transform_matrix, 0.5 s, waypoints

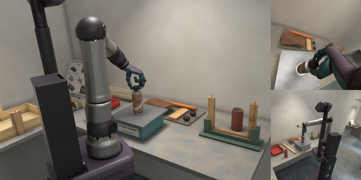R 367 275 1054, 0 0 -100, 98 -21 0, 30, tips 16 23 124, 24 68 125, 5 67 125, -10 40 63, -21 39 57. Base. Camera -180 -762 1427, 44 84 -32, 87 -49 -9
matrix: 0.214 0.977 -0.003 0.367 0.977 -0.214 0.000 0.275 -0.001 -0.002 -1.000 1.054; gripper: 0.030; thumb: 0.016 0.023 0.124; index: 0.024 0.068 0.125; middle: 0.005 0.067 0.125; ring: -0.010 0.040 0.063; little: -0.021 0.039 0.057
base: 0.000 0.000 0.000

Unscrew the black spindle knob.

matrix: -0.524 0.851 -0.002 0.366 0.851 0.524 -0.006 0.275 -0.004 -0.005 -1.000 1.055; gripper: 0.014; thumb: 0.019 0.060 0.109; index: 0.021 0.047 0.118; middle: 0.005 0.047 0.116; ring: -0.010 0.041 0.057; little: -0.021 0.040 0.053
